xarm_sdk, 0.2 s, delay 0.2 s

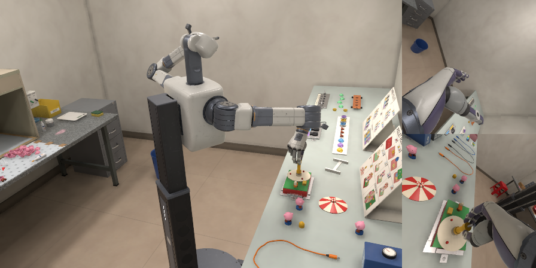R 502 -168 130, 0 0 -100, -90 -43 0, 15, tips 15 32 123, 24 62 125, 6 62 124, -10 43 56, -22 41 51. L 377 445 661, 99 10 3, 8 -93 36, 96, tips 15 12 123, 21 -106 124, 4 -106 125, -13 -107 122, -28 -104 102. Base. Camera -532 -1302 990, 37 83 -42, 89 -44 -8
right.set_servo_cartesian([501.7, -167.6, 129.8, -179.9, 0.0, -64.7])
right.set_gripper_position(132)
right.move_thumb(14.5, 31.9, 123.1)
right.move_index(24.2, 62.0, 125.0)
right.move_middle(5.9, 61.6, 124.2)
right.move_ring(-10.0, 42.7, 56.0)
right.move_little(-21.7, 41.4, 50.8)
left.set_servo_cartesian([377.4, 445.2, 661.1, 85.0, -68.8, 100.2])
left.set_gripper_position(850)
left.move_thumb(15.0, 12.0, 123.1)
left.move_index(21.1, -105.6, 124.2)
left.move_middle(3.9, -106.2, 125.3)
left.move_ring(-12.6, -106.9, 121.5)
left.move_little(-28.1, -104.4, 102.2)
base.move(0.0, 0.0, 0.0)

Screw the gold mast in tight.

right.set_servo_cartesian([500.5, -169.5, 129.7, -180.0, 0.1, -116.2])
right.set_gripper_position(1)
right.move_thumb(17.3, 47.9, 118.1)
right.move_index(22.5, 53.2, 122.2)
right.move_middle(5.8, 54.9, 121.4)
right.move_ring(-10.1, 43.1, 55.9)
right.move_little(-21.2, 41.2, 50.9)
left.set_servo_cartesian([376.5, 445.2, 661.5, 84.9, -68.8, 100.3])
base.move(0.2, 0.1, 0.0)
